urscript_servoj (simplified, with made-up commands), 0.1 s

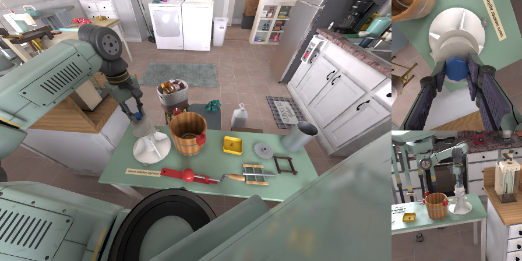R joints -59 106 72 110 69 101 98, 659 9 859, 0 0 -100, -45 89 0, 31. Torso joints 497. Base. Camera 224 -34 1220, 56 -28 -78, -45 -90 0
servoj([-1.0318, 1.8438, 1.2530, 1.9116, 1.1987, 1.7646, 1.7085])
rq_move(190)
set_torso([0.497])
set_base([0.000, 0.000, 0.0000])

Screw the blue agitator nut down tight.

servoj([-1.0280, 1.8350, 1.2474, 1.9111, 1.2046, 1.7745, 2.2193])
rq_move(254)
